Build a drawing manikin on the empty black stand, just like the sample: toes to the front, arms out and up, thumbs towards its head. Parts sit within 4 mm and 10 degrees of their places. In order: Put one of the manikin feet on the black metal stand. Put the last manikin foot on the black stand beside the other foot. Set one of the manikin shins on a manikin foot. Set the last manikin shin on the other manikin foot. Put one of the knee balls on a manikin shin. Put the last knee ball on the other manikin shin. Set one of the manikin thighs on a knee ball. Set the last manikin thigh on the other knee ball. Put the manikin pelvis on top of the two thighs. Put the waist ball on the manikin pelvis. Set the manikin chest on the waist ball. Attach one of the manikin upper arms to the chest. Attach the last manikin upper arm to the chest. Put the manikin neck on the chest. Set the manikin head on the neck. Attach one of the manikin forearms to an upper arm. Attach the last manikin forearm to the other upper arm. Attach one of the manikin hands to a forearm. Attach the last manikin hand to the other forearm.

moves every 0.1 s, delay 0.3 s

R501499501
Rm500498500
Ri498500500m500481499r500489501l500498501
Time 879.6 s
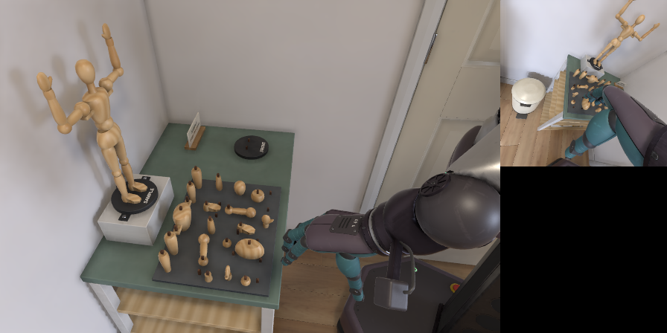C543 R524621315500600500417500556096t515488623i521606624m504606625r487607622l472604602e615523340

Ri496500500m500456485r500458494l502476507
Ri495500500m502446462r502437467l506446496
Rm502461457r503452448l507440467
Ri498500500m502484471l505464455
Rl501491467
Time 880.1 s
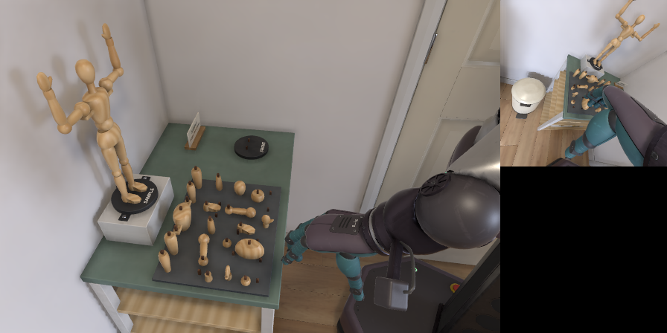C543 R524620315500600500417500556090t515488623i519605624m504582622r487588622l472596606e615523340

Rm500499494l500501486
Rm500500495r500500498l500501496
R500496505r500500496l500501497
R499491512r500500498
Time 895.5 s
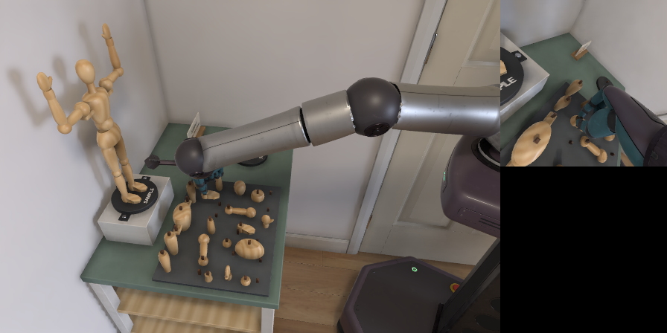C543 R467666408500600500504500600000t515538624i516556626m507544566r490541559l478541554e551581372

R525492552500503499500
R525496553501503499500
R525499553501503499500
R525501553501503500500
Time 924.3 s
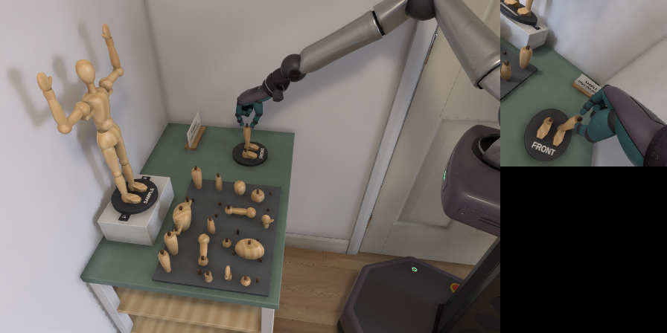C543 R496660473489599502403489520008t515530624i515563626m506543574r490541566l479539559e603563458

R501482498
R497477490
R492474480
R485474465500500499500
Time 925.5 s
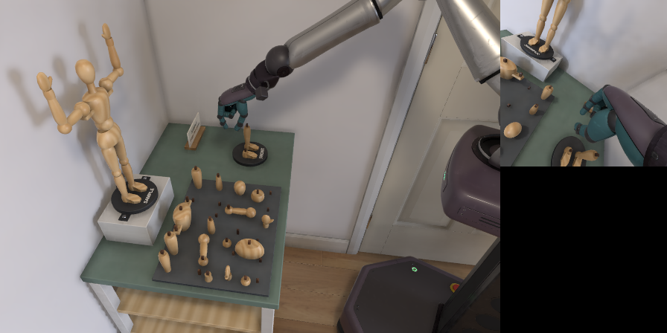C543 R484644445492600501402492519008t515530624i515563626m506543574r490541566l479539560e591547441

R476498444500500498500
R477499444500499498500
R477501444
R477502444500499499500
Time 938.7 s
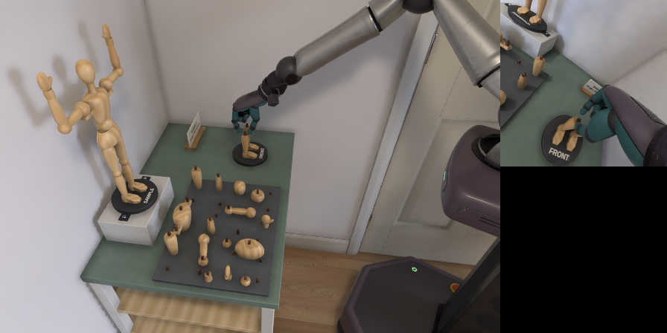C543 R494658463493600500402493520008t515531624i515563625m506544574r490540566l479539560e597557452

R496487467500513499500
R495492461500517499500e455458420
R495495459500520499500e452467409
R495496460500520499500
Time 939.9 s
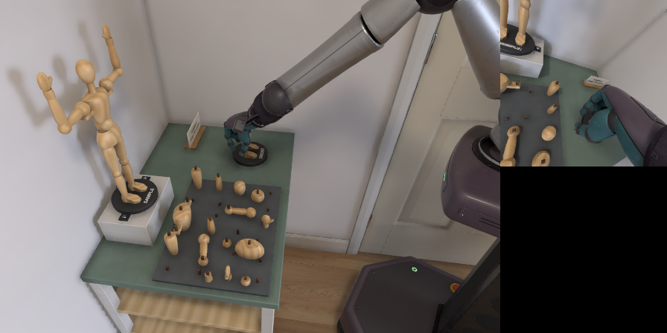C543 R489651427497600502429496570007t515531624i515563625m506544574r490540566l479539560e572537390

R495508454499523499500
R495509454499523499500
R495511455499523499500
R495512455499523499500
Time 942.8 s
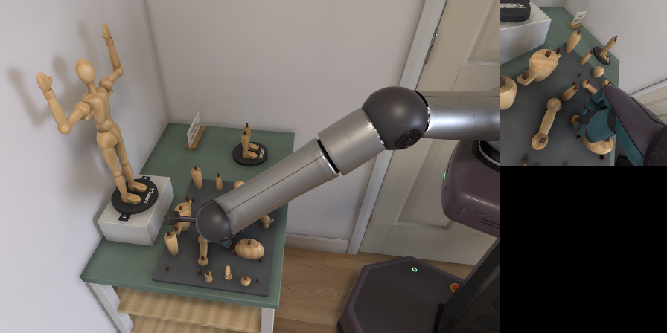C543 R482679376500600500514500599007t515531624i515563625m506544574r490540566l479539560e555578358

Rt500504500i501494500
Rt500504500i501494500
hold
Rt500504498i500495498l500500499
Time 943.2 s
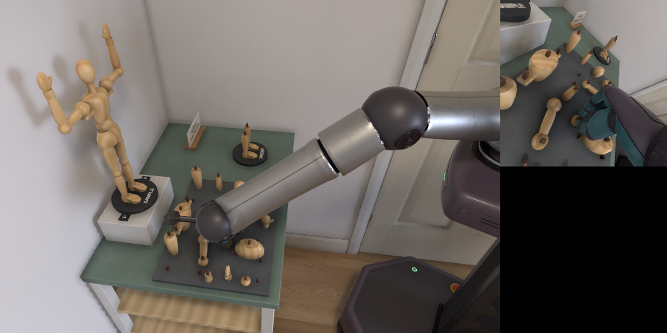C543 R482679376500600500514500599000t515536624i516558626m506544574r490540566l479539560e555578358

Rt501506497i501494497m500500497r500500497l500500497
Rt501508498i501494498
R501498500i501493498m500500497r500500497l501500497
R501497500m500500497r500500497
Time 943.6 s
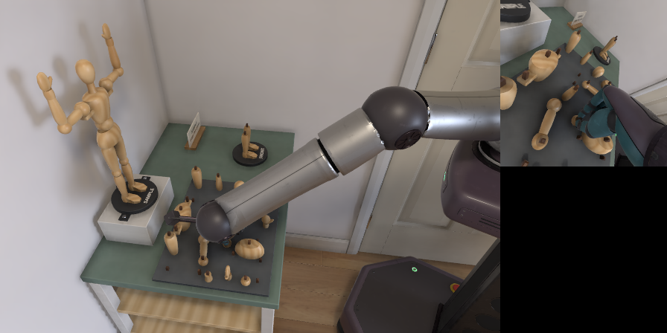C543 R482679376500600500514500599000t515537625i516555626m506544574r490540566l479539560e555578358

R501494500m500500497l500501498
R502491500
R502486500m500500498r500501498l500501499
R501481501e502488504
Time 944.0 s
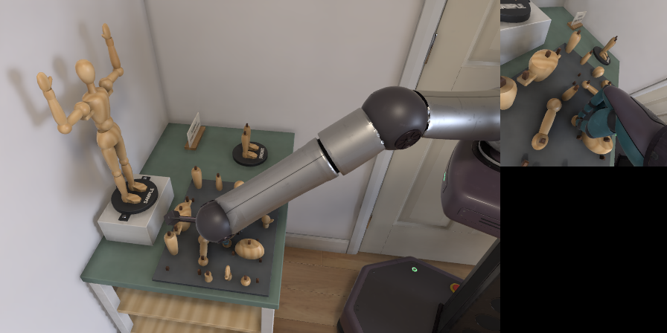C543 R482678376500600500514500599000t515538625i516555626m506544570r490540562l479539556e555578358

R501477501
R501477501
R502483500
hold
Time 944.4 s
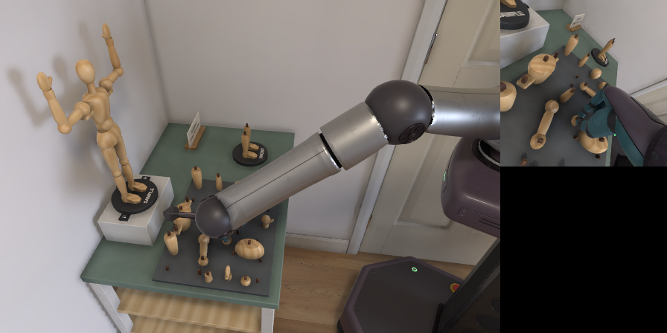C543 R482674376500600500514500599000t515538625i516555626m506544567r490541560l479540554e555575358

R501497500
hold
hold
hold
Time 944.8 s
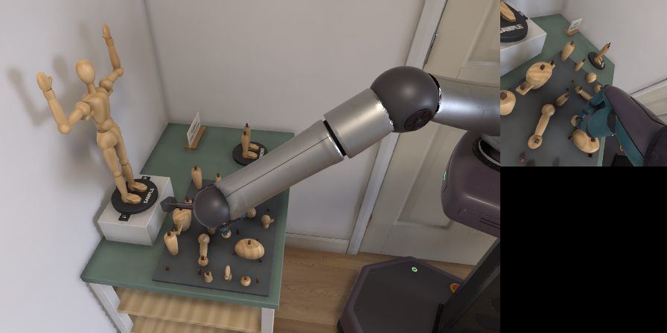C543 R482668376500600500514500599000t515538625i516555626m506544567r490541560l479540554e556570359

hold
hold
R502499501
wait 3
R502490505
R503481510
R504473523
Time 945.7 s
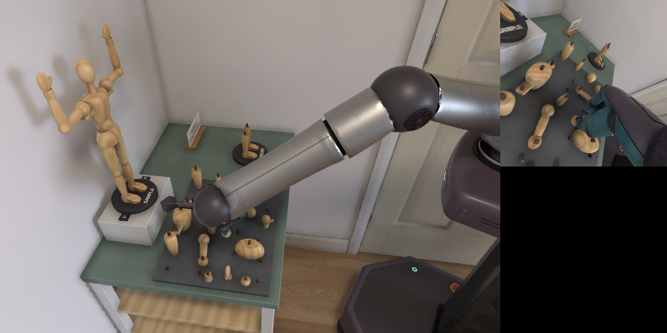C543 R482668376500600500514500599000t515538625i516555626m506544567r490541560l479540554e556570359

R506471535500501500500
R508472547501501500500
R509475553
R510478556501501500500
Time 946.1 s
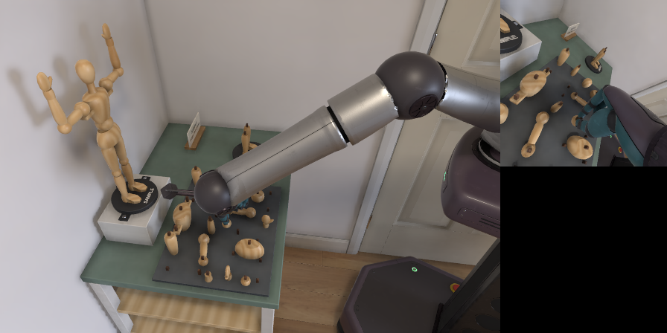C543 R483662381500600500514500599000t515538625i516555626m506544567r490541560l479540554e557566361

R510481558
R510483559501502500500
R510485559
R510486559e503490529
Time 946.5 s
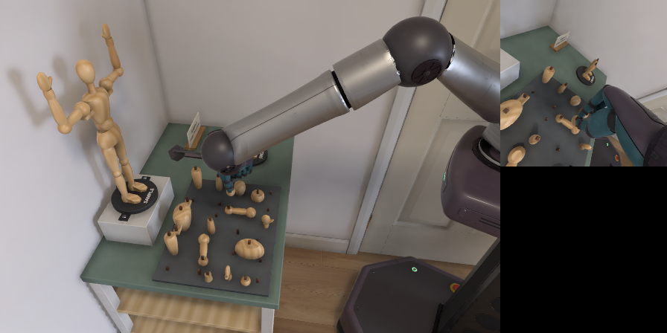C543 R486653400500600501515499599000t515538625i516555626m506544567r490541560l479540554e560556368

R510487559501501500500
R510489560
R510490560501502500500
R510491560
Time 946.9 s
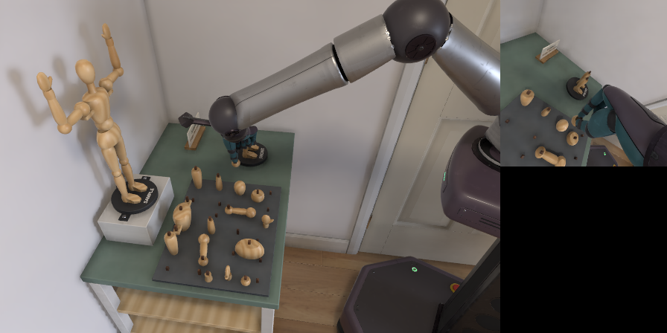C543 R489648422500600502517498599000t515538625i516555626m506544567r490541560l479540554e561551377

R510492560
R510494561501501500500
R510497560
R510500556501501501500
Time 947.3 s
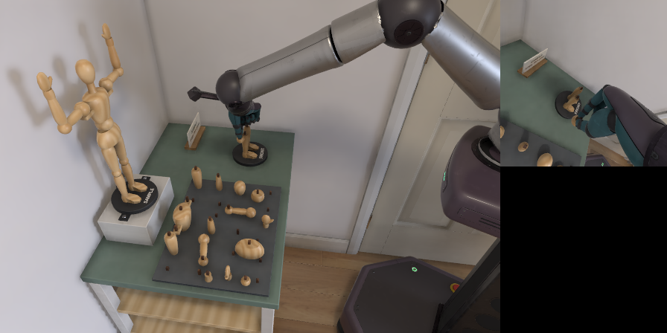C543 R492645444501600502518498598000t515538625i516555626m506544567r490541560l479540554e562549388

R509503550500501501500
R507506537
R505509524500501500500
R503507512
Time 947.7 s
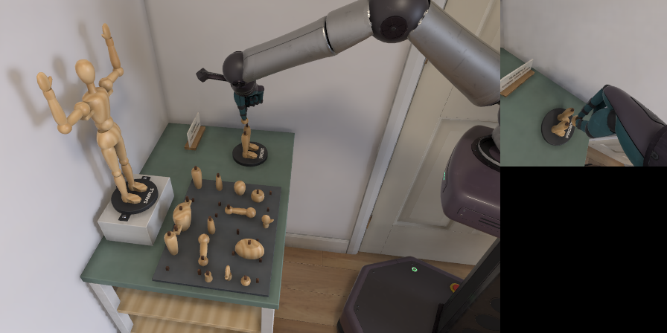C543 R495644465500600503520497598000t515538625i516555626m506544567r490541560l479540554e562551398

hold
hold
hold
R501503500
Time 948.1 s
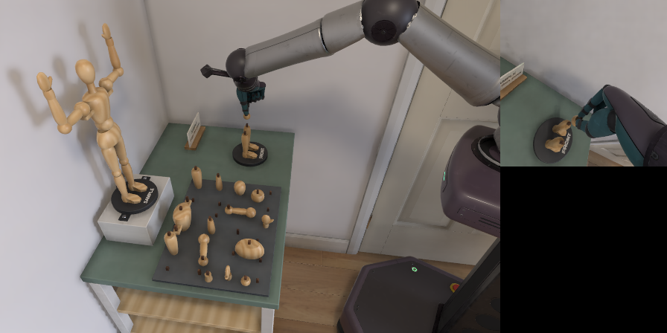C543 R496647473501600503520497598000t515538625i516555626m506544567r490541560l479540554e561555404

R501507500
R501511500
R501511500
R502509500
R502507500
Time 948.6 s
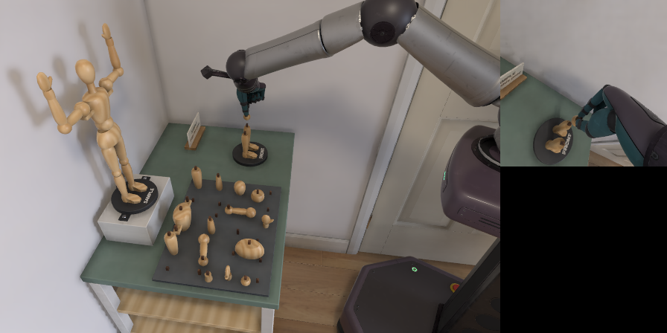C543 R496648473501600503521497598000t515538625i516555626m506544567r490541560l479540554e561556404

R502505500
R501505500
hold
hold
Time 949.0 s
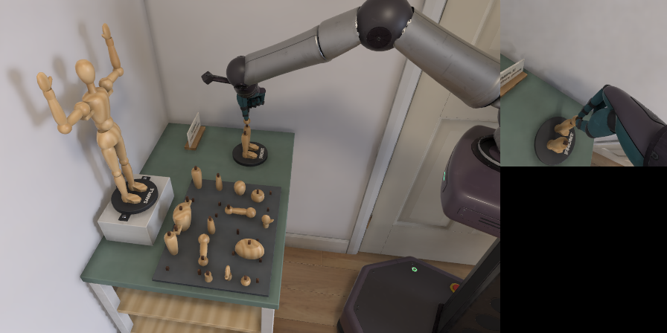C543 R496652473501600503521497598000t515538625i516555626m506544567r490541560l479540554e560558405

hold
R502502500
R502504500
R502505501500499500500
R501504501t501506498i501495498r500501499l500500499
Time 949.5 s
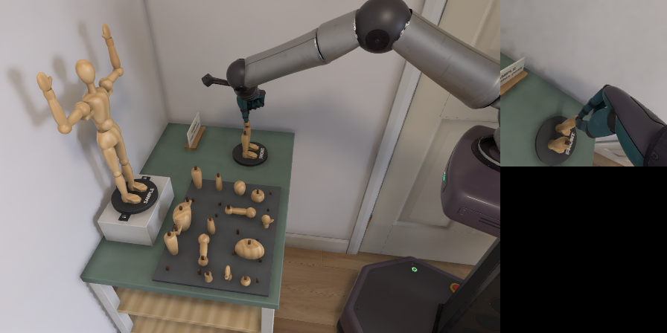C543 R496653473501600503521497598000t515538625i516555626m506544567r490541560l479540554e560559405

Rt500502500i500498500r500501500l500500499
Rt500499500i500501500r500499500l500500501
Rt500496500i500503500r500499500l500500501
Rt500495500i499504499
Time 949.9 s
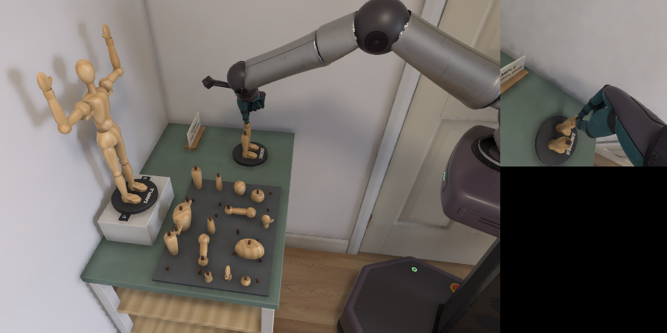C543 R496655473501600503520497598000t515538625i516555626m506544567r490541559l478540554e559560405

Rt500493499i498514499m500500503r500500502l500500502
Rt500496499i499509498m500500505r500500504l501499503
Rt500498500i499504500m500500502r500500504
Ri500499500m500500502r500501503l501499503
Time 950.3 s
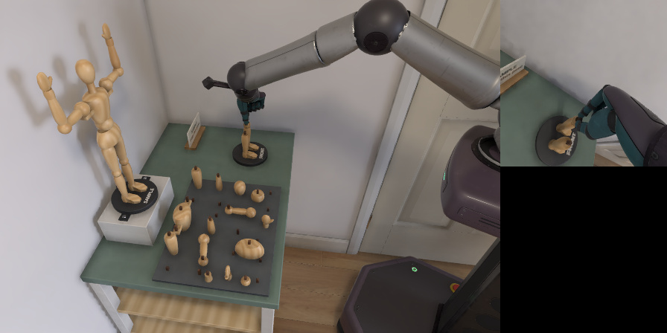C543 R496655474501600503520497598001t515534625i516556627m506544567r490540559l478540554e559560405

Rt500501500i500498500m500500502r500500502l500500502
Rr500500502
Rm500500502l500500501
Rm500500502
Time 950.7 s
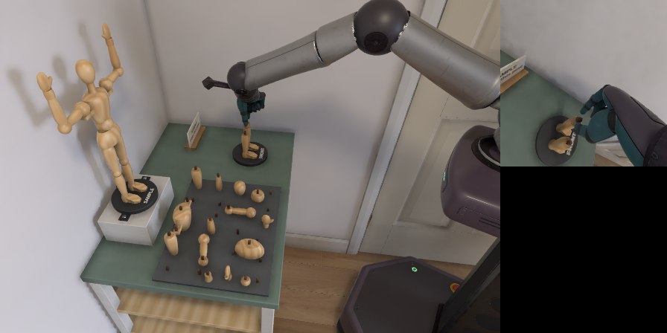C543 R496655474501600503520497598009t515530625i515564626m507544571r490541564l479539558e559560405

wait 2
R501496500
R501491500
R502486500e505492503
R502483498
R502482487
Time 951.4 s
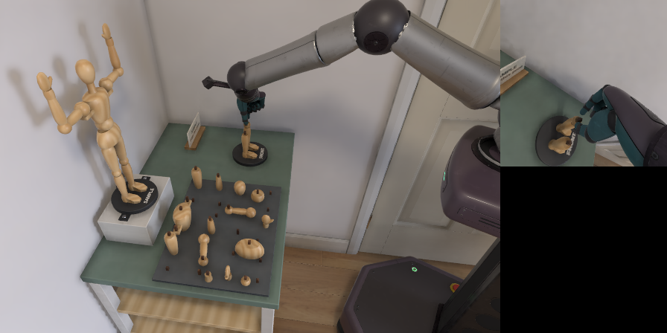C543 R496655474501600503520497598007t515531624i515563625m507544574r490540566l479539560e559560405

R500482473
R500487457500501500500
R500492447
R500497442499502500500
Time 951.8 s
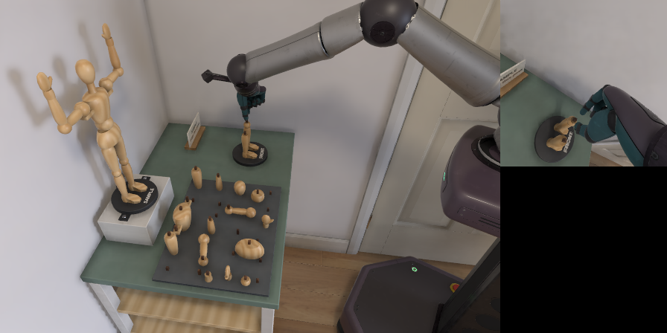C543 R496649471501600503520497598007t515531624i515563625m507544574r490540566l479539560e561556404

R500500440
R500501440499502500500
R501503440
R500504440
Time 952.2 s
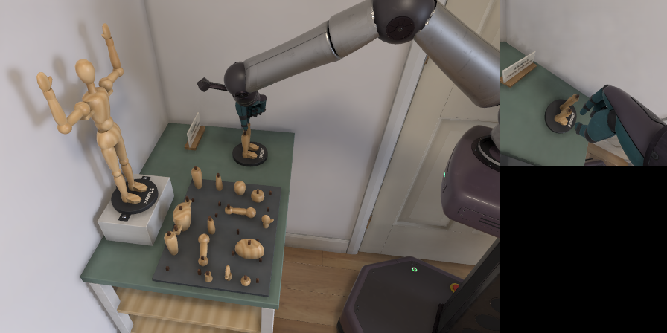C543 R496647452500600503521497598007t515531624i515563625m507544574r490540566l479539560e562550394

R501505440499501500500
R500506440499502500500e501501476
R501506441
R500507441499502500500
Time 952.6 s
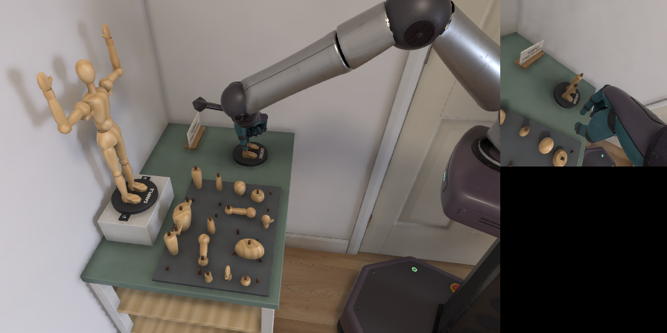C543 R495648430500600502523498597007t515531624i515563625m507544574r490540566l479539560e563548382

R500508441
R500509441
R501509441500502500500
R500510441
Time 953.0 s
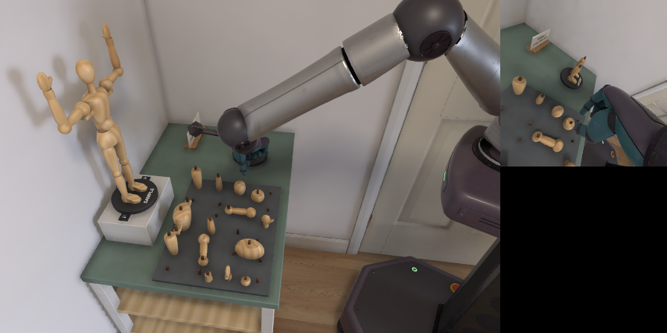C543 R495651408500600502525499597007t515531624i515563625m507544574r490540566l479539560e563548373

R500511441499502500500
R500513441
R501514442499501500500
R501517443499501500500
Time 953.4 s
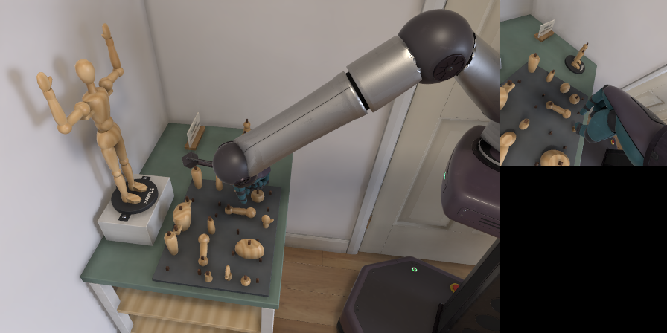C543 R495654386500600502527498596007t515531624i515563625m507544574r490540566l479539560e563552363

R501519445499502500500
R500522449
R500523457
R501522470
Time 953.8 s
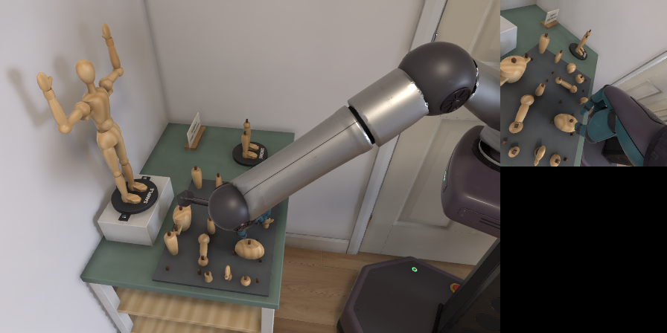C543 R494660365500600501528499596007t515531624i515563625m507544574r490540566l479539560e562559354

R501519483500501501500
R501512493
R501505498
hold
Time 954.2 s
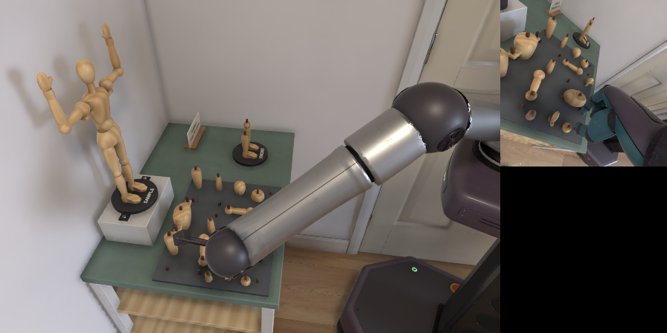C543 R494668351500600500530499595007t515531624i515563625m507544574r490540566l479539560e561571347

hold
R502505500500499500500
R501511500
R501516501
R501516501
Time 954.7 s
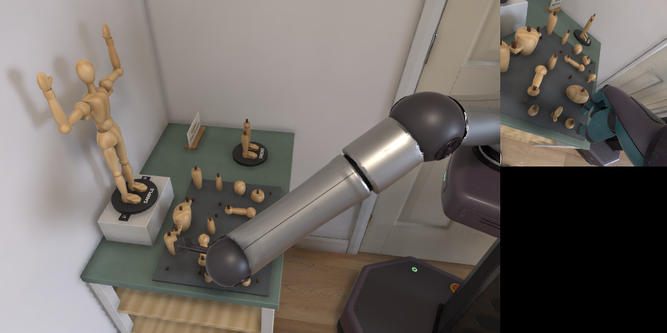C543 R494671349500600500530500595007t515531624i515563625m507544574r490540566l479539560e561574346

R501513501
R501510500
hold
hold
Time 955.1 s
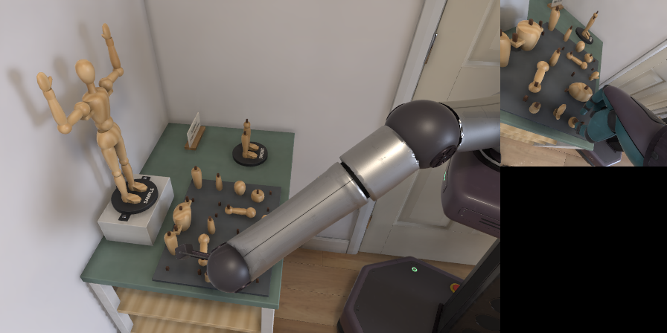C543 R494676349500600501530499596007t515531624i515563625m507544574r490540566l479539560e560577346

hold
Rt500504500i500495500
hold
Rt500504500i501495500
Rt500504500i501495500
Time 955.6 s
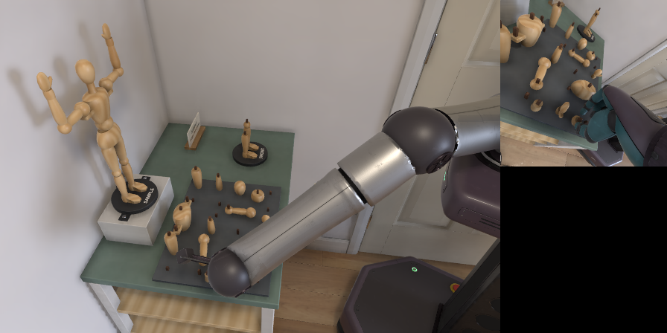C543 R494679349500600501530500596007t515531624i515563625m507544574r490540566l479539560e560579345

Rt500504500i501495500
Rt500504500i500494500
Rt500502499i500497499
Rt501505498i501494497m500500498r500500498l500500498
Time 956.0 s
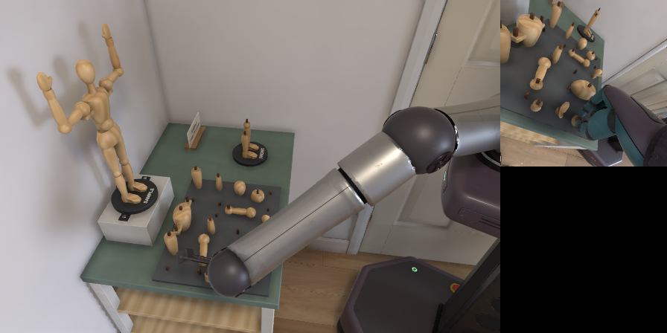C543 R494679349500600501530500596000t515536624i516557626m507544574r490540566l479539560e560579345

Rt501506498m500500497r500500497l501500497
R502498501t501507498i501494498m500500497
R502496501m500500497r500500497l501500497
R501493500m500500497r500500497
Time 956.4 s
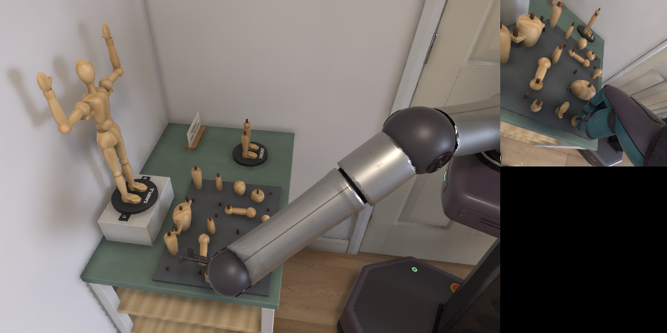C543 R494679349500600501530500596000t515537624i516554626m507544574r490540565l479539559e560579345

R501489500
R501483500m500500497r499501498l500501499
R501479500e502486506
R501476500e502485505
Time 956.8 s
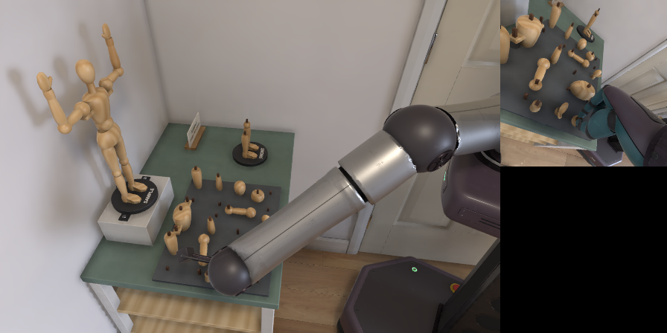C543 R494678350500600501530499596000t515537624i516555626m507544570r490540561l479539555e560578345

R501479501
hold
R502495500
hold
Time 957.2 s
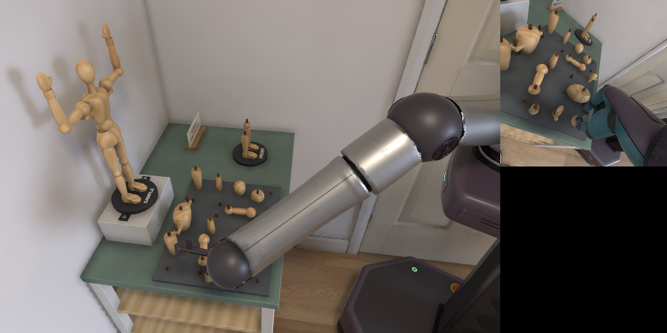C543 R494671349500600500530500596000t515537624i516554626m507544567r490541559l479540554e560573347

hold
hold
R501490505
R501482512
R501474526500499500500
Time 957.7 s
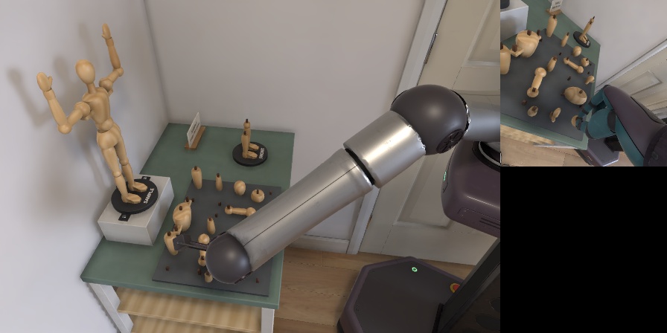C543 R494668349500600501530500596000t515537624i516554626m507544567r490541559l479540554e561571347

R502472539
R502473550500499500500
R502476556500499500500
R501479559501498500500
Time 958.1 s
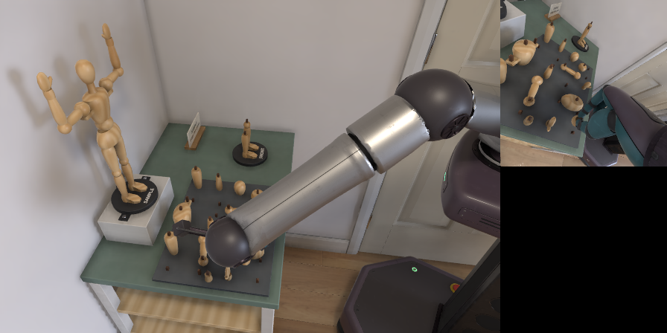C543 R494662355500600501529499596000t515537624i516554626m507544567r490541559l479540554e562566349

R501481560
R502484561501498500500
R502485561
R502486562
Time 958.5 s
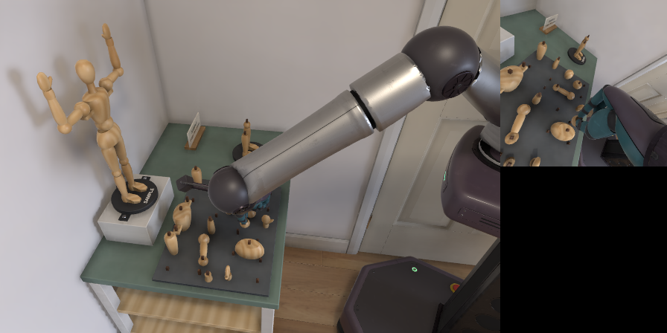C543 R494654376500600501527499596000t515537624i516554626m507544567r490541559l479540554e563555357

R502488562501499500500
R502489562501498500500
R502490562
R501490562501498500500e499496531
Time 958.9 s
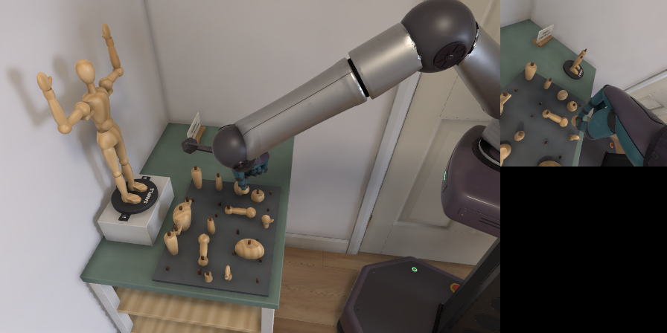C543 R494649398500600501526499597000t515537624i516554626m507544567r490541559l479540554e564549366

R502492563e498499532
R501493563
R502494563500499500500
R501496563501498500500
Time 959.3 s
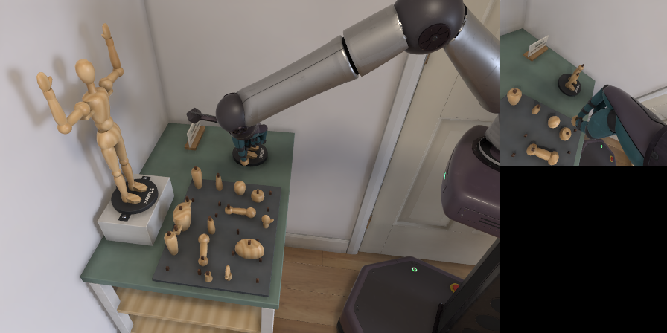C543 R494645420501600502524498597000t515537624i516554626m507544567r490541559l479540554e564547376

R502498562501498500500
R502500558501498501500
R502503552
R502507539
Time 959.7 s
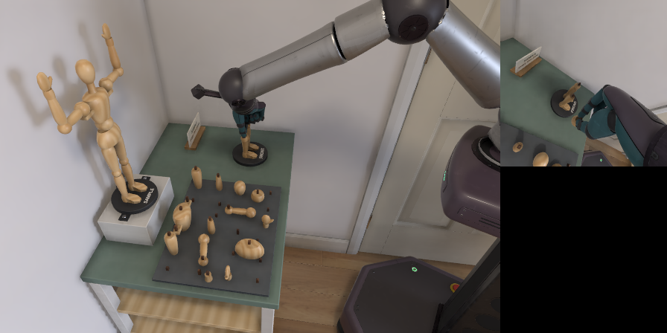C543 R494644443501600503522497598000t515537624i516554626m507544567r490541559l479540554e563548387

R501509526
R501506513
hold
R502500501
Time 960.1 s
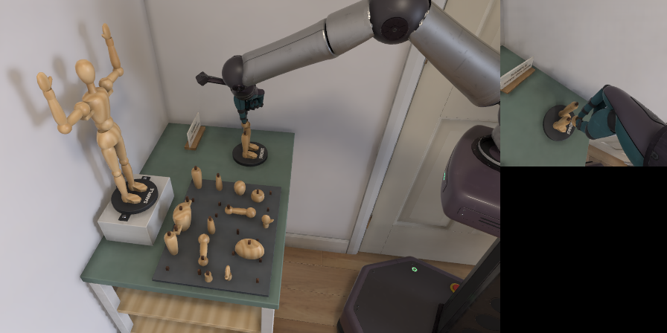C543 R494646461501600503521497598000t515537624i516554626m507544567r490541559l479540554e562551397

hold
hold
R501503500
R501508500500499500500
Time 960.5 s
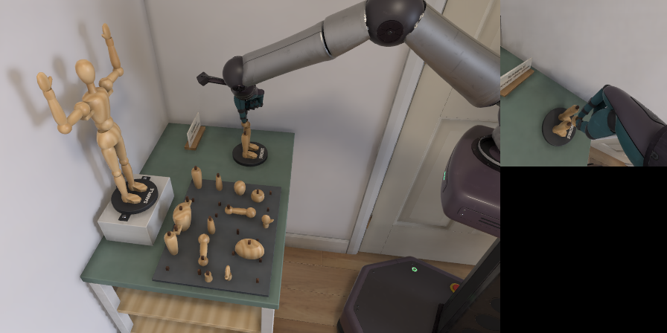C543 R495647463500600503521497598000t515537624i516554626m507544567r490541559l479540554e561553399

R501511500
R501511501
R501509501
R501507500
